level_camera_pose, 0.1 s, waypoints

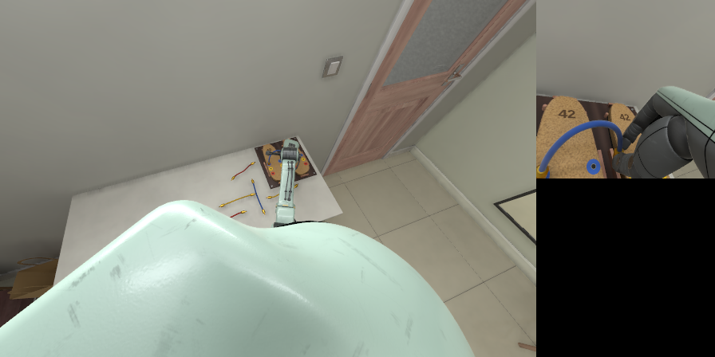R 98 820 624, -6 98 17, 31 -14 94, 0, tips 19 43 148, 22 70 150, 8 54 76, -14 52 67. Base. Head 43 60. Camera 1721, 0 87 50, 100 0 0
R525705406494598517531486594000t500500500i500500500m500500500r500500500 B500500500 E500500

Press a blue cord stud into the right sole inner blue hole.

R520706405475595519538491592000t503517494i503483494r500499500 E498500
